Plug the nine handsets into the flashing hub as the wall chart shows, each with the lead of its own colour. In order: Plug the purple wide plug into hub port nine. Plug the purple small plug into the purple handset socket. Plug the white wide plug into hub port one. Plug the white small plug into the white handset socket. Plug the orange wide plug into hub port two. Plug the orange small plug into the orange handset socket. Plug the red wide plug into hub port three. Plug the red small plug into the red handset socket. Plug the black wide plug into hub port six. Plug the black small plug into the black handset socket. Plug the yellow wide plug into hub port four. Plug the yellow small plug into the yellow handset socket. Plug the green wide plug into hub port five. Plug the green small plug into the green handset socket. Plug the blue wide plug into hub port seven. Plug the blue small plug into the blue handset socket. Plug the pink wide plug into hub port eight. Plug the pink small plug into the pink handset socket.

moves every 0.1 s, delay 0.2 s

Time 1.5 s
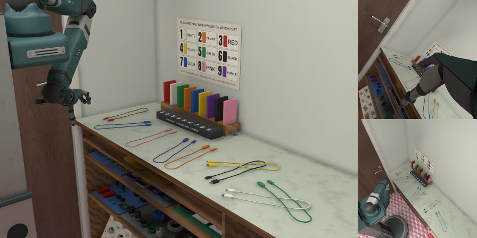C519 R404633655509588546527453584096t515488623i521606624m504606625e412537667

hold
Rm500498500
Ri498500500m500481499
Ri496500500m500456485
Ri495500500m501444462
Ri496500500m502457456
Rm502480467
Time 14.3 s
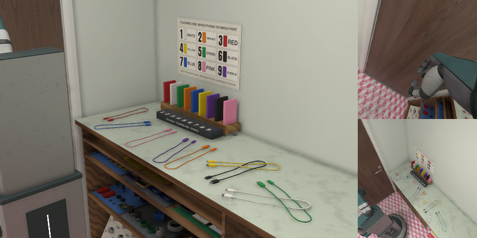C519 R300652685498600503448497585012t517528606i517566608m506543574e331516638

B521499429
B522498425
B523498422
B524498421
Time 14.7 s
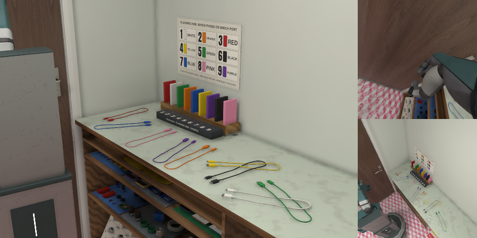C519 R319652707499600503469497595012t517528606i517566608m506543574e340516655

B525498420
B526498417
B526498415
B526498414
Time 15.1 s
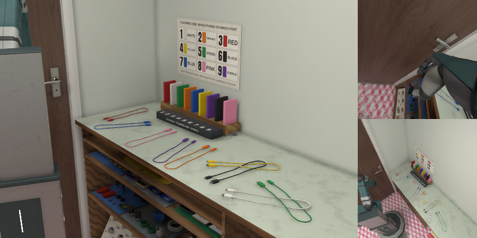C519 R341652722500600503490497599012t517528606i517566608m506543574e349516666

B526498414
B526498414
R501500500 B526498414
B526498415
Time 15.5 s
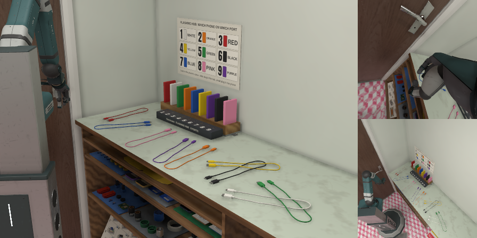C519 R371652734501600503516497599012t517528606i517566608m506543574e364516678

B525497416
B525497417
B525498421
B524498423
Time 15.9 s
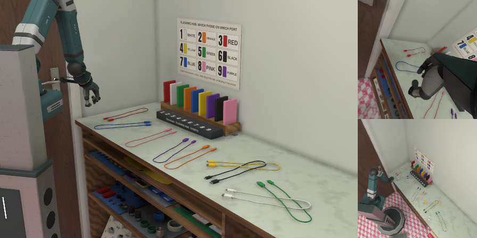C519 R404652738501600503541497591012t517528606i517566608m506543574e382516685

B523498423
B522498426
B521498430
B520498434
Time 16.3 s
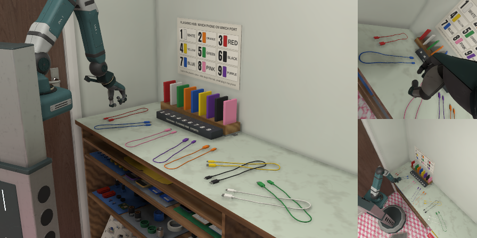C519 R433652734502600502561497579012t517528606i517566608m506543574e400516688

B519498438
B518498442
B516498447
B515498452
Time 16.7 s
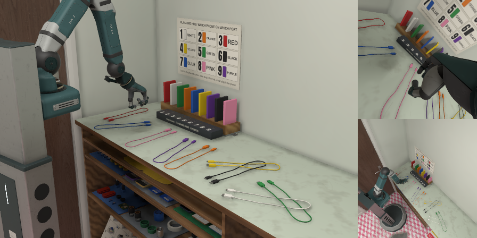C519 R456652726502600502575497566012t517528606i517566608m506543574e415516687

R499499500 B513499456
B512499461
B510499466
B509499471
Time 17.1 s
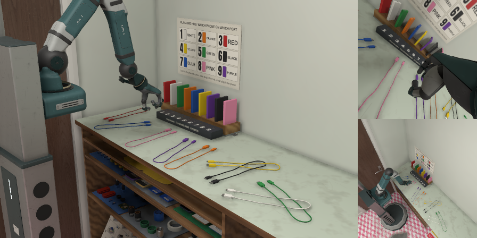C519 R472652717503600502584497555012t517528606i517566608m506543574e426516684

B507499477
B505499482
R500500500 B503499488
B501499493
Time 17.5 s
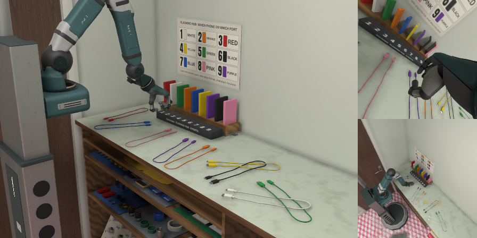C519 R480652711503600502588497547012t517528606i517566608m506543574e433516681

hold
hold
hold
R500500500
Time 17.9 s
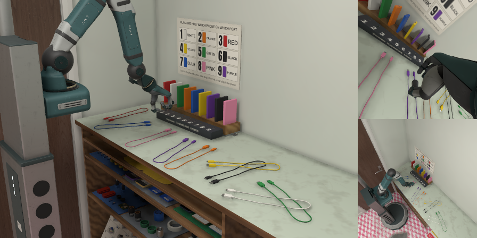C519 R481652710503600502589497546012t517528606i517566608m506543574e434516681

hold
hold
R505503513500498500500t499491502i499508500 B500500500
R511507527500496501500t498486507i498519510
R514509536500495501500t499482514i497527517
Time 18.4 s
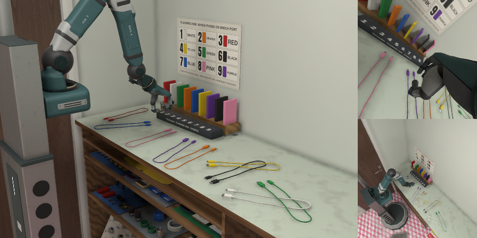C519 R481652710503600502589497546012t517528606i517566608m506543574e434516681

R515510540500494501500t499478516i499521515
R516510542500494501500t502484511i500511507
R516510543501495501500t501490505
R516510543501496501500t499498501
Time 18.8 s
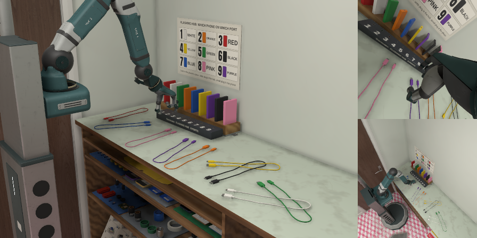C519 R487655724501600501585498553044t516509620i514593624m506543574e437521688

R516510543501496501500t499499500
R516510542500496500500t498499499
R515510542500496500500
R515510539501497500500
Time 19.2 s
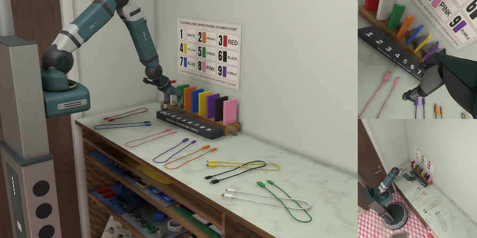C519 R494660742499600502581500558055t516500625i515595625m506543574e440529697

R515511535501498500500
R514512529501498500500
R513513523
R512513517
